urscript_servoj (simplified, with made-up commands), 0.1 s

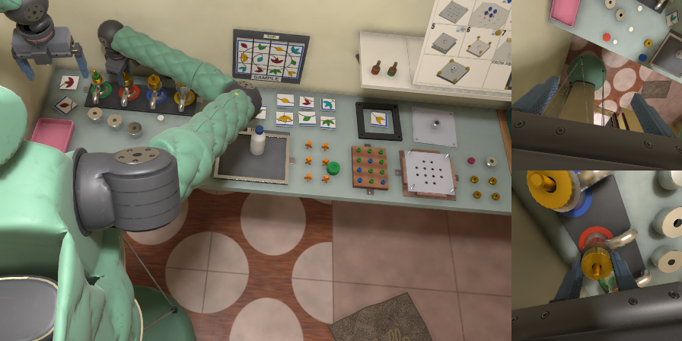R joints 53 28 -71 85 57 -87 -14, 806 -95 893, 0 0 -100, -92 39 0, 41. L joints 164 -2 -140 135 -17 33 -126, 443 -37 1347, 0 0 -100, 0 -100 0, 110. Torso joints 895. Camera -303 -366 2200, 47 -10 -88, -11 -99 6
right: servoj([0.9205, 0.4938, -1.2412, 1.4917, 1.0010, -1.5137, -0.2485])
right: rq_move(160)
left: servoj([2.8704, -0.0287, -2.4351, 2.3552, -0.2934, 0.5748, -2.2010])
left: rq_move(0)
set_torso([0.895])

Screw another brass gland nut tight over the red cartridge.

right: servoj([0.8720, 0.4760, -1.1667, 1.4886, 0.9545, -1.5528, 0.2202])
right: rq_move(178)
left: servoj([2.8696, -0.0302, -2.4353, 2.3556, -0.2937, 0.5729, -2.2006])
